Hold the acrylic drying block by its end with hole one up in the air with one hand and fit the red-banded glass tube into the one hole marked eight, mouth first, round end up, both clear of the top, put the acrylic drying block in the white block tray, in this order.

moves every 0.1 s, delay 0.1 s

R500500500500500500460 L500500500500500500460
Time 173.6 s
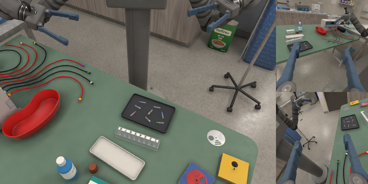C550 R432622436593534491482522404124e366646511 L561618445411519459459501591124e604669523

R502501497500500500460 L499501497500500499460
R504503492500500501460 L497502492500501499460
R510506483499501503500 L492505481501503497500
R515510472499501504460 L487508469501504495460
R522514461499502506476 L483511457502506493466
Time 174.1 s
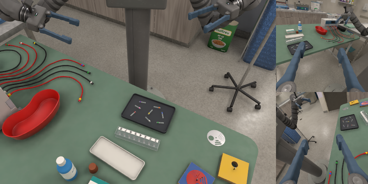C550 R434624432593537490482521404084e366646507 L559620440410522462461502592084e607668519

R526518452498503507500e513500459 L479514448502507491500e524482449
R530521447498503508500e517500455 L477516442502508490500e523479441
R531523444498503508500e521500453 L475518439502508489500e519476438
R531524443498503509500e522498453 L475519438502508489500e514474437
R531525443497503509500e524498455 L476520438502508489500e508473437
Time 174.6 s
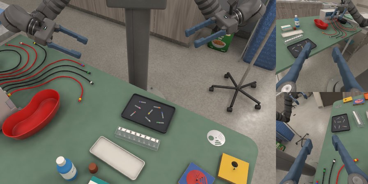C550 R446632411588546488478517404060e373645489 L549626417410534474473503596064e616659496

R531525443497504509500e526497456 L476521439502508490500e502473437
R531526443497504509500e528496458 L476522439502508490500e496473438
R531527444498504509500e530495459 L476523439502508490500e489472438
R531528444498503509500 L476524439502508490500e483472439
R530529445498503508500 L476525439502508490500e477471439
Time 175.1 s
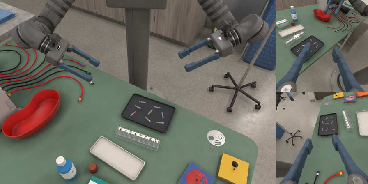C550 R457642390582555484473512404060e382643475 L541634395412546486485502599064e615650475

R530530445497503508500 L476525440501508490500e472469441
R530530446497503508500 L477524443501507490500e469469445
R530531446497503509500 L479522448501507491500
R530531446498503509500 L483518458501505493500
R529532446498503509500 L488513469500504495500
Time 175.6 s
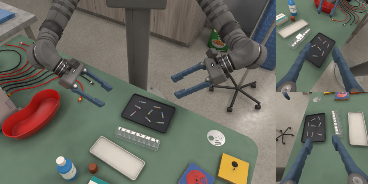C550 R471655366574564480469506405060e400638456 L531644370418558498498500600064e602635448

R528531449498503508500 L492508481500502497500
R526529454498503508500
R521524463498503506500 L498502496
R515518473498502505500
R509511483
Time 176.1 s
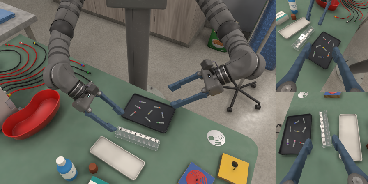C550 R480665350568569477467502406060e414631446 L529647366420560500500500600064e599632443

hold
R502503496
hold
hold
hold
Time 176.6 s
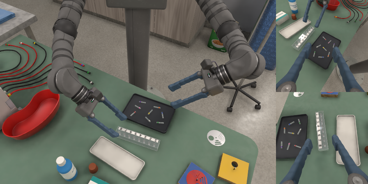C550 R482668347567571476466500406060e419628443 L529646365420560500500500600064e599632443

R500501500500500500487
R501502500
R501505500
R502508500500501500500
R502511500
R503512500
R503512499
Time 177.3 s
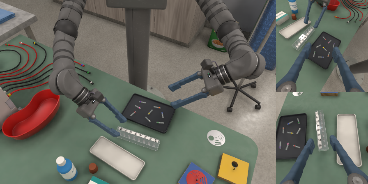C550 R482670347566571475465500406047e420630444 L529646365420560500500500600064e599632444

R503513499
R502513499
R502513499
R502512499
R502510500
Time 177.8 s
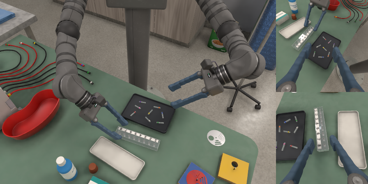C550 R483675346566571475465500406047e422631444 L529646365420560500500500600064e599632443

R501508500500501500500
R501506500
hold
hold
hold
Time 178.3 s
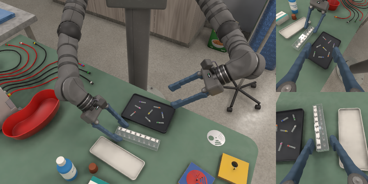C550 R484678346566571475464500407047e423632444 L529646365420560500500500600064e599632443

hold
R500500500500500500460
R500500500500500500460
R500500500500500500460
hold
R500500500500500500464
hold
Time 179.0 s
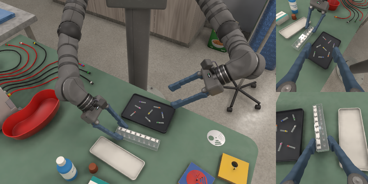C550 R484678346566571475464500407033e423632444 L529646365420560500500500600064e599632443

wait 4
R500498500
R500495500
R500490500e500499499
R500484501500499500500e499498499
R503479504500497500500
R506475509500495500500
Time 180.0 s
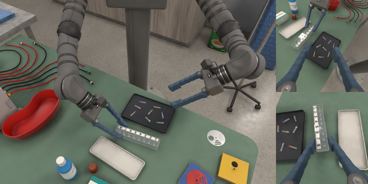C550 R484675346566571475465500406033e423631444 L529646365420560500500500600064e599632444

R511474517500491500500
R515473524500487499500
R520472530500484499500
R523472534500482499500
R522473534500482499500
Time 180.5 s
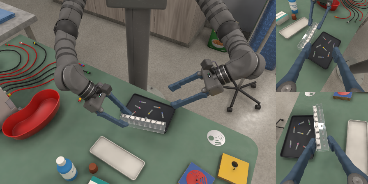C550 R489665354569571485479500402033e420629444 L529646365420560500500500600064e599632443

R519477531501483499500
R515482523501487499500
R511487516501491500500
R507493510500495500500
hold
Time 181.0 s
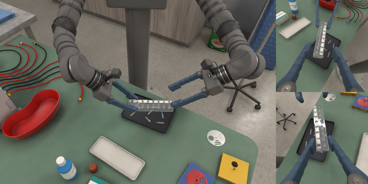C550 R496657365570571499499500400033e420625442 L529647365420560500500500600064e599632444

R500498502500499499500
hold
hold
hold
L499502500500500500484
L498504500
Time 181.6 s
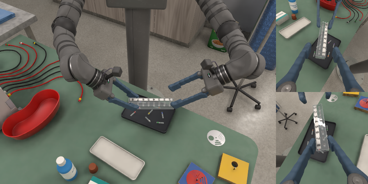C550 R496656366571571500500500400033e420625442 L529646365420560500500500600064e599632444

L496508500
L494512500
L493515500
R500500500 L493517500
L494517500
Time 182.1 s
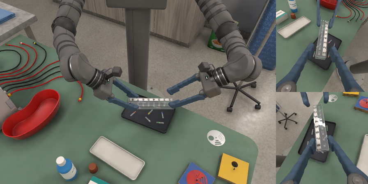C550 R496656366571571500500500400033e420625442 L527651365420560500500500600048e597634444

L495515500
L496511500
L498508500
hold
hold
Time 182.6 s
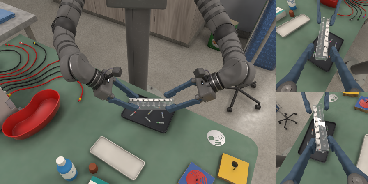C550 R496656366571571500500500400033e420625442 L526655365420560500500500600048e596636445

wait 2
L500500500500500500460
L500500500500500500460
L500500500500500500460
L500500500500500500460
L500500500500500500490
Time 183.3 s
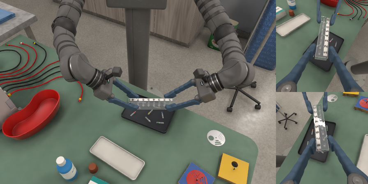C550 R497656366571571500500500400033e420625442 L526656365420560500500500600033e596636445

L500500500500500500490
L500500500500500500490
hold
hold
hold
hold
R500500500500500500517
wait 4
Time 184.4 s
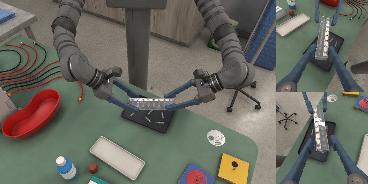C550 R497656366571571500500500400050e420625442 L526656365420560500500500600033e596636445

L500499500
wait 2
R499500500 L504499500
R498500500 L509499500
R496500500 L518499500500500500500
R494500500 L526499500e511497504
R493501501498498503500 L534499501500499500500
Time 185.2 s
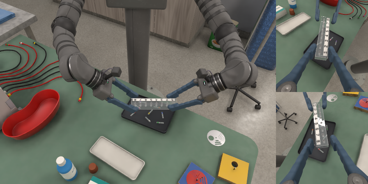C550 R496656366571571500500500400050e419625442 L529656365420560500500500600033e598635445

R493503502496495506500 L540498502500497500500
R495505503493491511500 L544496503500495500500
R498508505491487516480 L544494505500494500500
R501511507489483521500e510481491 L541493505500493501500
R503513508487480524500 L537493505500493501500
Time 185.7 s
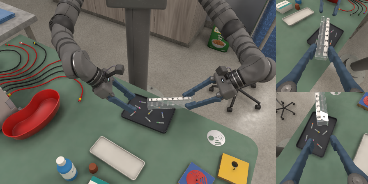C550 R494658367561579500510493401050e418622441 L545655367421561495494500600033e606634449

R504516509487477527500 L529494504
R503517508489476528500 L520496503500496500500
R503517508491474528500 L511498502
R503518508493474527500
R503517508495475525500
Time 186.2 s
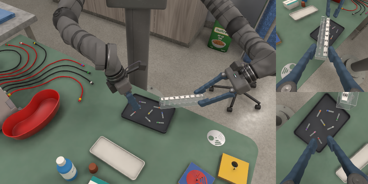C550 R495665370528596501546487412030e426613437 L555653368421560490488500599033e613634455

R502515507496478523500
R502511505498483518500 L500499500500500501500
R501508503498489513500
R500505502499494507500
L499500500
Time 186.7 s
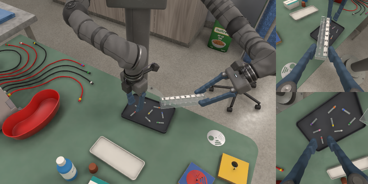C550 R496670372502600500569499427030e438605434 L555653368421560490488500599033e613634455

hold
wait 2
R500501500500500500480
R500503500
R500507500
R500510500500499500500
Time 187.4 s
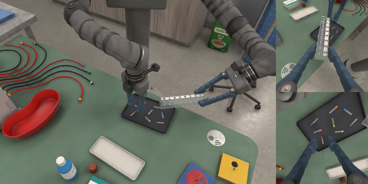C550 R496671373500600500570500429029e439605434 L555653368421560490488500599033e613634455

R499514500
R499516501
R499516501
R499515500500499500500
R499513500e503511502
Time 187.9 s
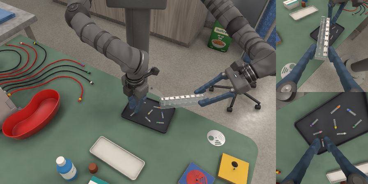C550 R496676373500600500571500429010e440608435 L555653368421560490488500599033e613634455

R500512500
R501511500
R500509500
R500506500
R500506500
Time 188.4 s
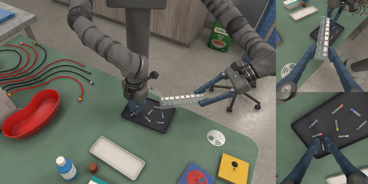C550 R496681373500600500571500430010e441611436 L555653368421560490488500599033e613634455

hold
hold
hold
R499506500500500500497
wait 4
R500505500
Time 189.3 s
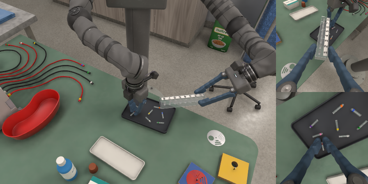C550 R496681373500600500571500430005e441611436 L555653368421560490488500599033e613634455

hold
R500505500500500500496
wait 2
R500503500500500500508
R500501501
R500500501
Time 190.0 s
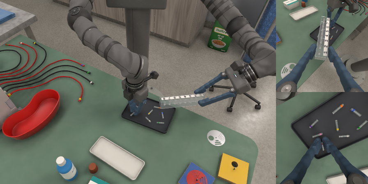C550 R496681373500600500571500430004e441611436 L555653368421560490488500599033e613634455

R500499501
R500498500
R500497500
hold
hold
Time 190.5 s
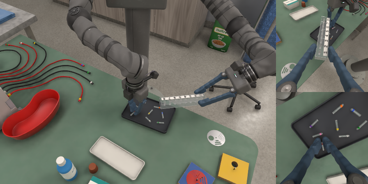C550 R496680373500600500571500430004e440611436 L555653368421560490488500599033e613634455

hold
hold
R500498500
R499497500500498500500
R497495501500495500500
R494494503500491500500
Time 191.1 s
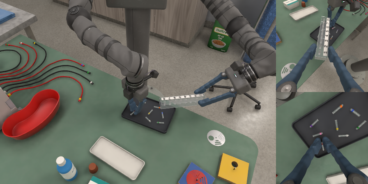C550 R496680373500600500572500431004e440611436 L555653368421560490488500599033e613634455

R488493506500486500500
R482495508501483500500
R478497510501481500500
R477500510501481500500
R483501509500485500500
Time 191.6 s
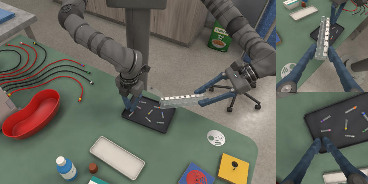C550 R489677376500600500586500449004e430609435 L555653368421560490488500599033e613634455

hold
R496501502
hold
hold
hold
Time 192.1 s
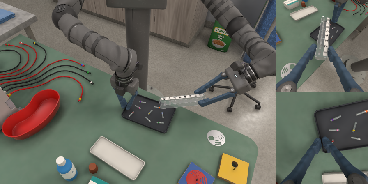C550 R486678377500600500590500456004e426609436 L555653368421560490488500599033e613634455

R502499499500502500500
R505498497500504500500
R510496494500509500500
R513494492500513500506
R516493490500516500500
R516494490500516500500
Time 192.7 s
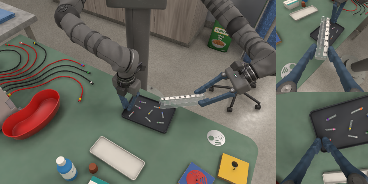C550 R489677376500600500586500449004e430608435 L555653368421560490488500599033e613634455

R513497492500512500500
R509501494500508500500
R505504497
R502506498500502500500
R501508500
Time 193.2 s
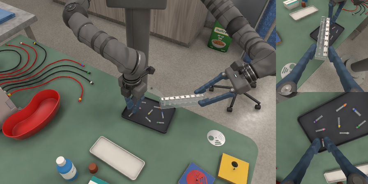C550 R493676373500600500577500436010e438607435 L555653368421560490488500599033e613634455

R500509500
R500509500
R500509500
R500509500
R500509500
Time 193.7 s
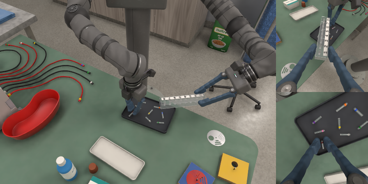C550 R494679373500600500576500435010e439609435 L555653368421560490488500599033e613634455

R500507500
hold
R500505500
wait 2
R500505500500500500497
hold
R500505500500500500497
R500505500500500500497
R500505500500500500497
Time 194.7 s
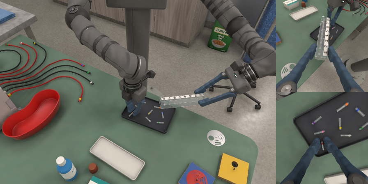C550 R494681372500600500576500435010e439610435 L555653368421560490488500599033e613634455

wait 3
R500502500
R500500500
R500499500
hold
R500498500
R500497500
hold
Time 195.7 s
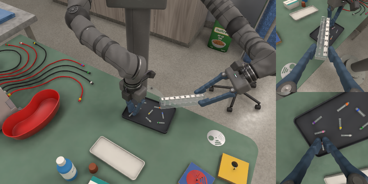C550 R494681372500600500576500435004e439610435 L555653368421560490488500599033e613634455

hold
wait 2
R500498500
R500497500500499500500
R498495501500497500500
R496494503500494500500
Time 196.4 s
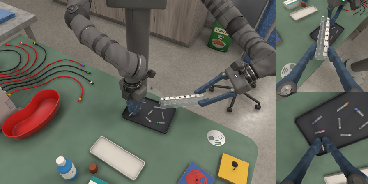C550 R494680372500600500576500436004e439609435 L555653368421560490488500599033e613634455

R492494505500490500500
R488494508500487500500
R485496510500485500500
R483499511500485500500e474502502
R484501510500487500500e478504503
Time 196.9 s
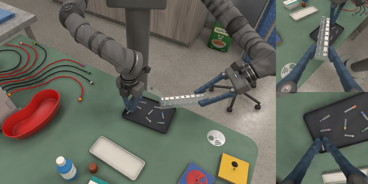C550 R490677375500600500585500447004e433608435 L555653368421560490488500599033e613634455

R488502508501490500500
R492502505501493500500
R496502503
hold
hold
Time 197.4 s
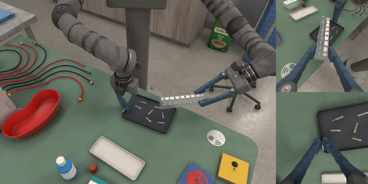C550 R486678377500600500591500459004e426609436 L555653368421560490488500599033e613634455

hold
R500501500
R500502500500500500503
hold
hold
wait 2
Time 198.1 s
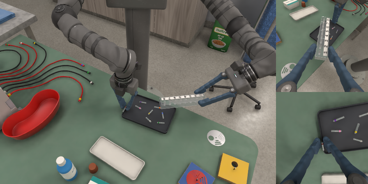C550 R486679378500600500591500459008e426609436 L555653368421560490488500599033e613634455

hold
R502502502
R502503505
R502503505
hold
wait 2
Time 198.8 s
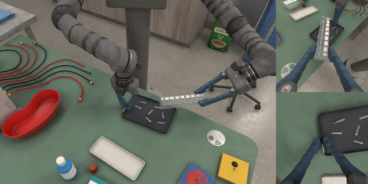C550 R486680379500600500591500459008e425610436 L555653368421560490488500599033e613634455

R500500500500500500503
R500500500500500500503
R500500500500500500503
R500500500500500500496
hold
hold
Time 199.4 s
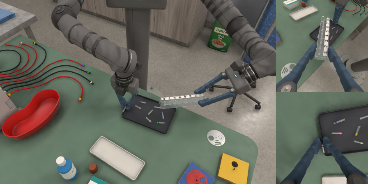C550 R486680379500600500591500459005e425610436 L555653368421560490488500599033e613634455

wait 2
R500497500
R501494500
R501487499500502498500
R502482499500504495500
R502474498501509489500
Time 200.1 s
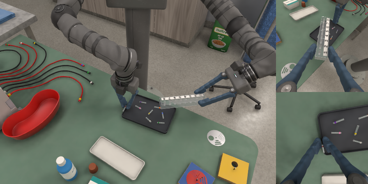C550 R486677379501600500591499458005e425608436 L555653368421560490488500599033e613634455

R504469496501513482500
R505465494503518475500
R507463493504522471500
R507462492506524468500e469529516
R508462492507526467500 L499500500
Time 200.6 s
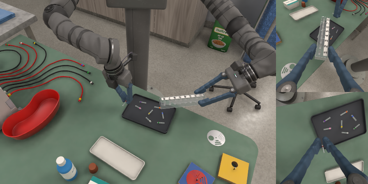C550 R488666377525597500579480442005e415611438 L555653368421560490488500599033e613634455

R507463491508526467500 L495499500
R507465490509527467500 L490498500
R507466490510527467500 L484497500
R507468490510527467500 L479497499500501501500
R507470490510528468500 L475496499
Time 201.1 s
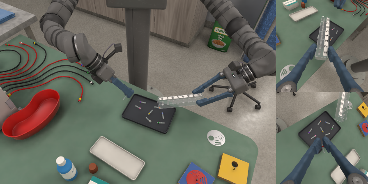C550 R492651374564576493538461416005e407624446 L552652368421560490488500599033e612634455

R506472489510528468500e503552530 L472495499500502501500
R506475489509528468500e510556533 L471495500
R505477489508528468500e518558536 L471495499
R505480489508528467500 L471495499500501501500
R505482489507528466500 L470495499
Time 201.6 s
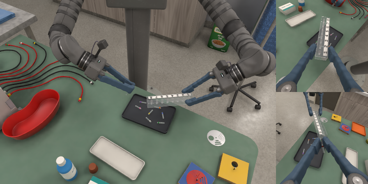C550 R494639369585542469482469407005e409649460 L540651367420560492490500599033e606636451

R504485489506526466500 L473495499500501501500
R503488489505524467500 L476496500
R504493490503520472500 L482497500500501501500
R505498490502516477500 L487498500
R507503491501511485500
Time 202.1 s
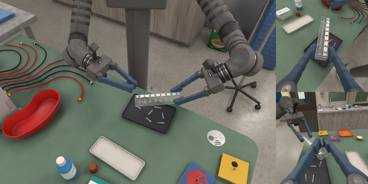C550 R496633365583511445446492416005e422664473 L531649367420559493491500600033e603637449

R508506492501507491500
R507506494 L499499500
R505505495
R503503497
hold
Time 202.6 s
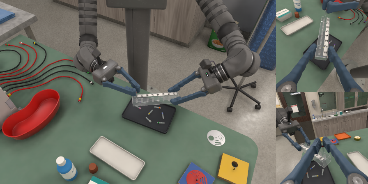C550 R498635362578500437437501422005e432669478 L529649367420559493491500600033e602637448

hold
hold
R500503500e504501502
R501505501
R501507501
R501506501
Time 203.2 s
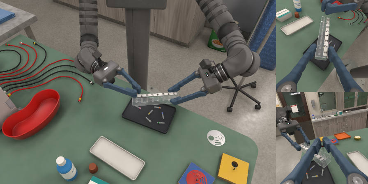C550 R499636362578500437437501422005e434669478 L529649367420559493491500600033e602637448

R500505500
R500504500
R500503500
R500503500
R500504500
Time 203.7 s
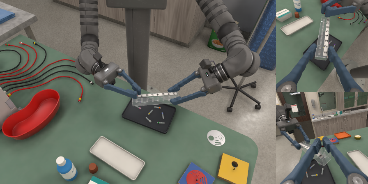C550 R499638362578500437437501422005e434670479 L529649367420559493491500600033e602637448

R500504500
hold
hold
hold
hold
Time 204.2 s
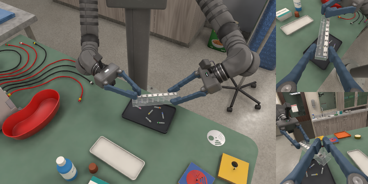C550 R499639362578500437437501422005e434670479 L529649367420560493491500600033e602636448

R500501500
R499501500
hold
R500502499
hold
R501502500
